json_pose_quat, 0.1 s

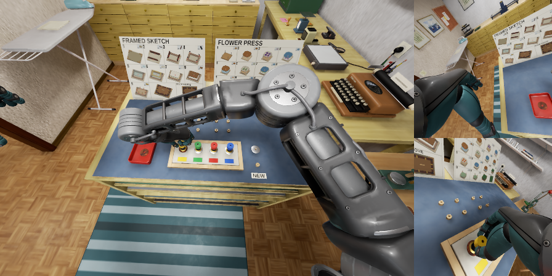R 521 -48 946, 0 0 -100, 3 -100 0, 21, tips 15 28 125, 24 63 126, 6 65 125, -10 40 66. L 560 272 1213, 0 0 -100, -100 0 0, 96, tips 15 12 123, 21 -106 124, 4 -106 125, -13 -107 122. Base. Head -24 58. Camera 223 -28 1431, 49 -22 -85, -41 -91 0
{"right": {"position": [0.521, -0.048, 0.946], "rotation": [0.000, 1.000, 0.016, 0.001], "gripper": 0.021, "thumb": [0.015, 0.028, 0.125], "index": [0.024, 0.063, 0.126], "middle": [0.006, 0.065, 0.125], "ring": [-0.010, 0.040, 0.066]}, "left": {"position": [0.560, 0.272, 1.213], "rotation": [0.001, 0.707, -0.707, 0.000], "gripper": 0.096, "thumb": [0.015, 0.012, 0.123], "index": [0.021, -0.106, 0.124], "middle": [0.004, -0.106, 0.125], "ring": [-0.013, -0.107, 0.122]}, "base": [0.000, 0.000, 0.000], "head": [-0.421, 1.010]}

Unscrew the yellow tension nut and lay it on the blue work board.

{"right": {"position": [0.521, -0.048, 0.945], "rotation": [0.000, 1.000, 0.025, 0.001], "gripper": 0.004, "thumb": [0.017, 0.050, 0.118], "index": [0.022, 0.052, 0.122], "middle": [0.005, 0.055, 0.121], "ring": [-0.010, 0.040, 0.063]}}
